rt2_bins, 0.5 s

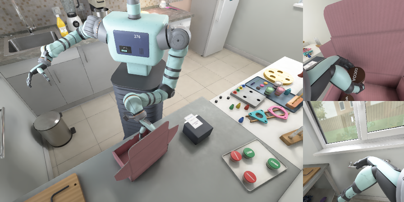R 292 -496 238, 63 53 -57, 61 -79 -6, 81, tips 13 -10 103, 18 89 104, 3 90 105. L 447 176 128, 57 0 -82, 1 -100 0, 41, tips 13 -12 104, 17 -66 105, 3 -65 105. Base. Camera 797 287 775, -68 -17 -71, -24 97 0

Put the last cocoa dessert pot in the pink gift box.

0 127 128 128 128 128 128 0 128 128 128 128 128 128 128 128 128 132 129 62 128 128 132 174 128 128 128 128 128 128 128 128 128 128 128 128
